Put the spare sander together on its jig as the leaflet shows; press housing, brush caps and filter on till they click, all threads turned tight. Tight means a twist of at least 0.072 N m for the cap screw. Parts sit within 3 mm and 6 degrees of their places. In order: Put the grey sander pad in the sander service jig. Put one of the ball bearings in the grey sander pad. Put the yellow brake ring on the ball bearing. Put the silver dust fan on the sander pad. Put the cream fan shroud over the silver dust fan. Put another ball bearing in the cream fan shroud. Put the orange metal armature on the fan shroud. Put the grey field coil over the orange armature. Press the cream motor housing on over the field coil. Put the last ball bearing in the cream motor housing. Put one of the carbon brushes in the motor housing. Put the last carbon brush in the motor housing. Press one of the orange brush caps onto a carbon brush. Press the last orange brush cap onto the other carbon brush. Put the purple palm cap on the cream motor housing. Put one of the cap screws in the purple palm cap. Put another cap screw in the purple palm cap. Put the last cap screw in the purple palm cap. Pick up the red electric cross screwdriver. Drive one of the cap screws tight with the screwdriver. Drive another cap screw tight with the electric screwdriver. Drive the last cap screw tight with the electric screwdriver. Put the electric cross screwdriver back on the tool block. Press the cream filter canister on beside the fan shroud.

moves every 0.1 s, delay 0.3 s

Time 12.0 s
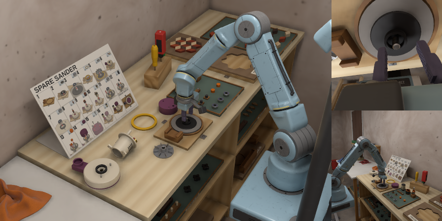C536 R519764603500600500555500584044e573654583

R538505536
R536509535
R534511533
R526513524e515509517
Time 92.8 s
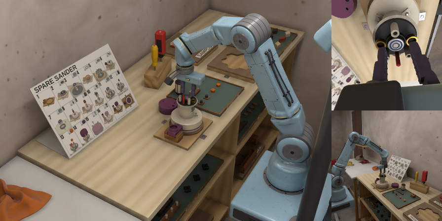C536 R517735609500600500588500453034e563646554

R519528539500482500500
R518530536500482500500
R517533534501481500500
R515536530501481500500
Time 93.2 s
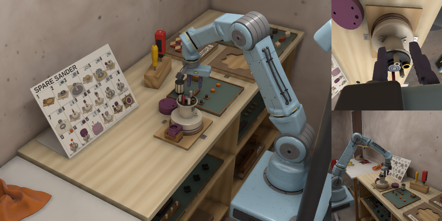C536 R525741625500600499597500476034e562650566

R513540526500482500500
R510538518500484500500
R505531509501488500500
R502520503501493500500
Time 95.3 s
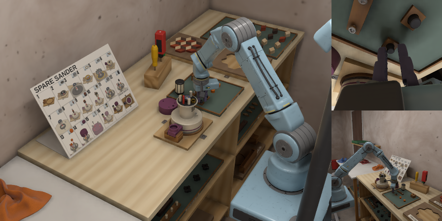C536 R535772643500600500598500520011e559665589

R500495500
R500486499
R498474497
R494463492
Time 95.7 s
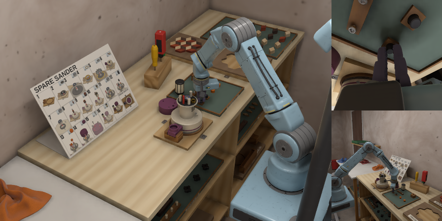C536 R535772643500600499598500520010e560664589

R490457485
R486458478500500500500
R482463473
R479467469
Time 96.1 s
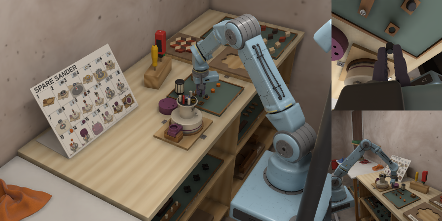C536 R533757639500600500598500520010e562657580

R477471466
R476473464
R475476464
R476480464
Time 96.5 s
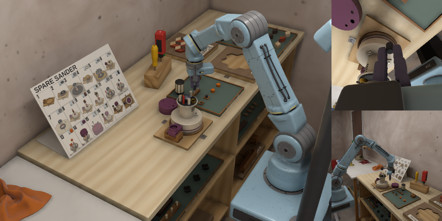C536 R524742626500600500598500520010e564650568

R479489469
R486502478
R492508489
R497505496
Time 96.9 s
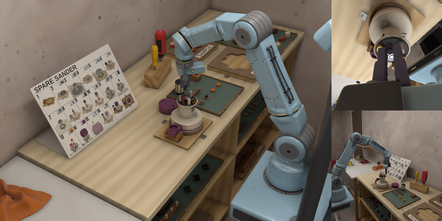C536 R514733611500600500598500520010e565646558

hold
hold
R500501500
R500502500500500499500
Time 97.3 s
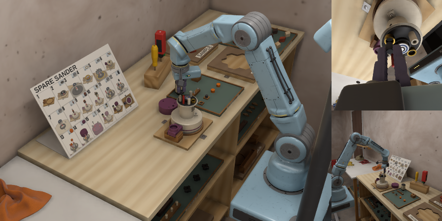C536 R512735608500600500598500520010e564646558

R500503500
R500504500
R500505500
R500506500
R500505500
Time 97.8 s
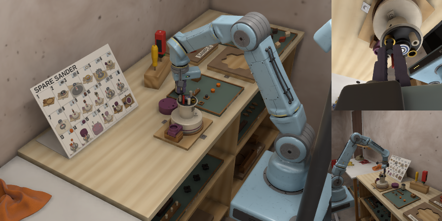C536 R512737608501600500598499520010e563647558

R500505500
R500504500
R500503500
hold
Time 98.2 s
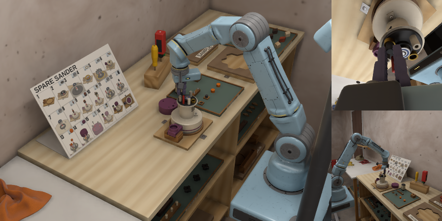C536 R512739608501600500598499520010e562647558

hold
R500501500500500500515
hold
hold
hold
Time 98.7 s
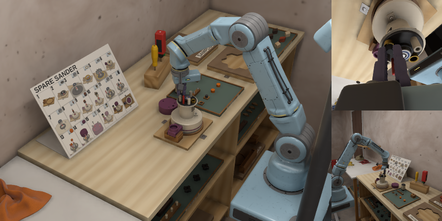C536 R512740608501600500598499520010e562648559

hold
R500501500
R499499500
R499490501500501500500
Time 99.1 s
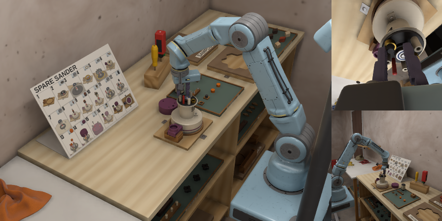C536 R512740608501600500598499520025e562648559

R502481504500504500500
R510483515500508500500
R517492527500511500500
R522505536500513500500
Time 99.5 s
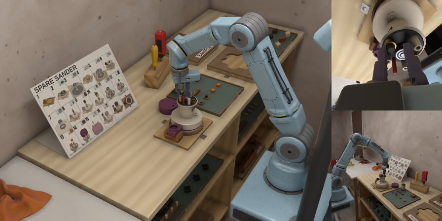C536 R511737608501600500598499519025e563647558

R524515539500515500500
R524520540500516501500
R525521540501516501500
R525522539501516500500
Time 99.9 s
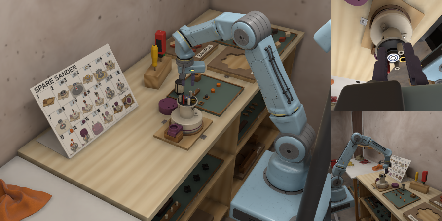C536 R519736620501600500600499502025e563649564

R524523539500516500500
R523526538500516500500
R522528535500516500500
R519534530500515501500
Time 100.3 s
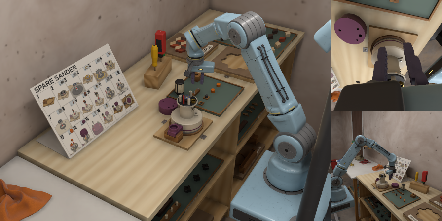C536 R530745638501600500597499477025e561655575

R516538525501515501500
R510534515501512500500
R504526507500508500500
R501514502500504500500
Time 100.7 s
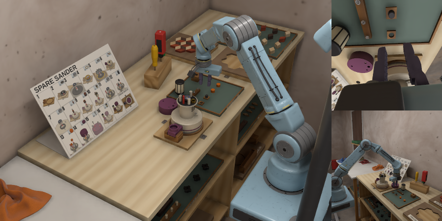C536 R539759652500600499589500455025e559664588

hold
R500500499
hold
R500502500
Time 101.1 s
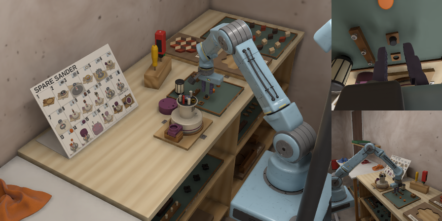C536 R541768655500600500584500446025e557668591

R501508499
R502514498
R502511498
R502504498
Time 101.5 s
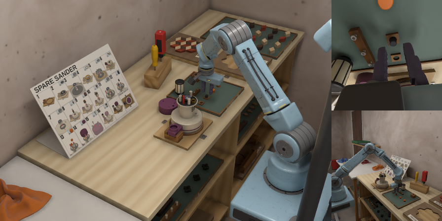C536 R541769655500600500584500446025e557669591

hold
hold
hold
hold
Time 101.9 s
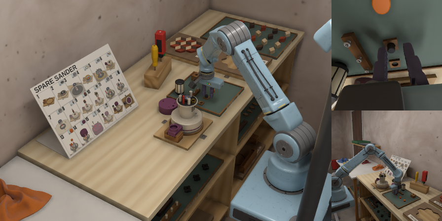C536 R542772654500600500584500446025e557670592

R500500500500501500475
hold
R500500500500500500500
hold
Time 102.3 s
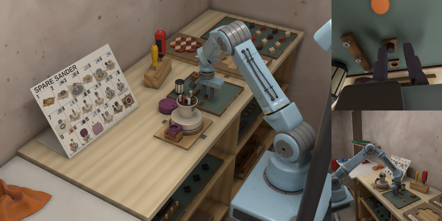C536 R542772654500600500584500445024e556670592

hold
hold
R500494500
R500483500
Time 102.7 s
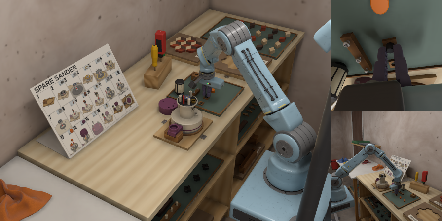C536 R542772654500600500584500445010e556670592

R498470496
R496460489
R493456480
R490458471
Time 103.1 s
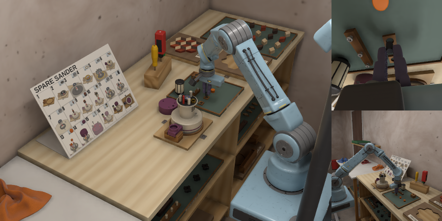C536 R542765653500600500584500445010e558666589

R488464464
R486469459
R484473457
R484476456
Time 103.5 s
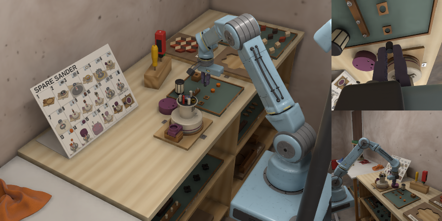C536 R538747642500600500584500445010e561655575

R484477455
R484478455
R483482454
R483490454
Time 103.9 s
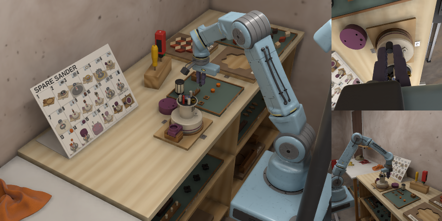C536 R531736623500600500584500445010e566646560

R487501463
R492513478
R496516490
R498509496
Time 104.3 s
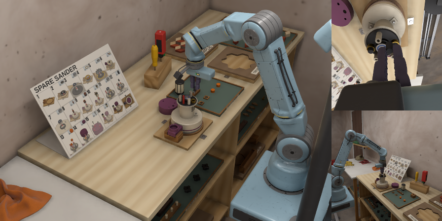C536 R524732604500600500584500445010e570642549

hold
hold
hold
R501501500
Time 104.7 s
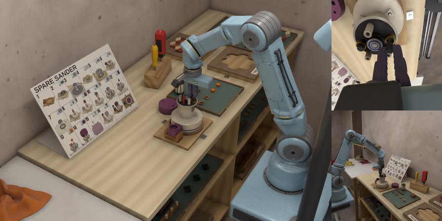C536 R523736601500600500584500445010e569642549

R501502500
R501503500
R500504499
R500505500
R500505500
R500504500
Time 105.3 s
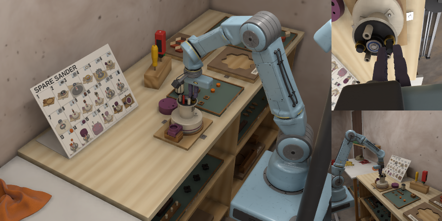C536 R523737601500600500584500445010e568642549

R500504500
R500503500
R500502500
R500501500
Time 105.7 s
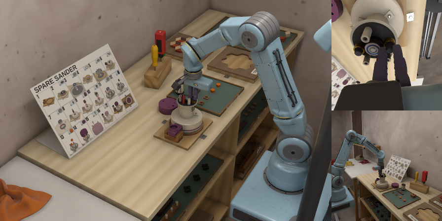C536 R523739601500600500584500445010e567643549

hold
hold
R500500500499500499522
hold
R500500500500500500500
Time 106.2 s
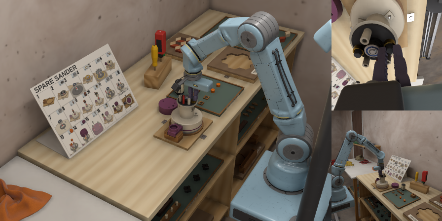C536 R523740601500600500584500445010e567643549

hold
R500500500
hold
R499498501
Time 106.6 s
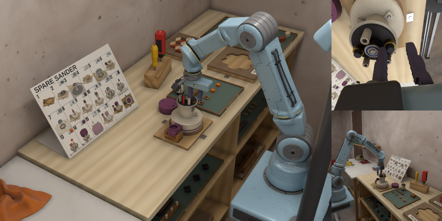C536 R523740601501600499584499445032e567643550

R500489503
R502481507
R508484520
R513493535
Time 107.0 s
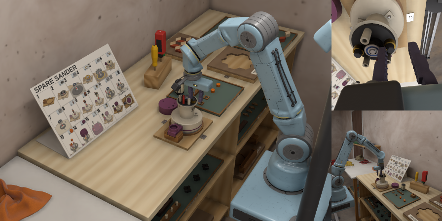C536 R523739602501600499584499445032e567643549

R516504544
R518511546
R518516547
R517518546
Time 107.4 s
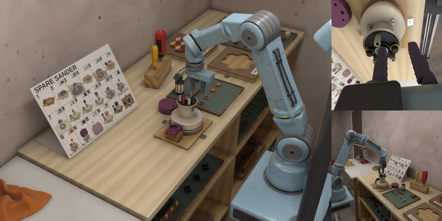C536 R527734612501600499584499445032e567644555

R517518546
R518518546
R518518545501500501500
R517519545
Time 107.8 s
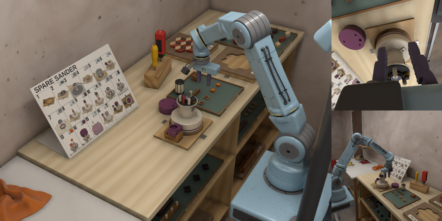C536 R535741633501600499584499445032e563651569

R517522545
R515526542
R513533536
R510538528
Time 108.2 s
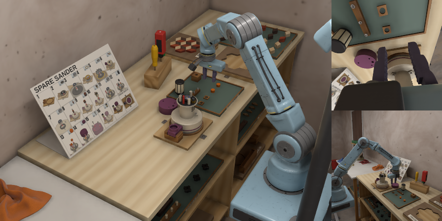C536 R543749652500600499584500446032e562661585

R506535517
R503528507
R500515501
hold
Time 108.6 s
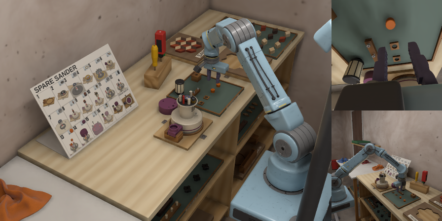C536 R548763667500600499584500445032e561672598

R500500500
hold
R500501500
R501509500
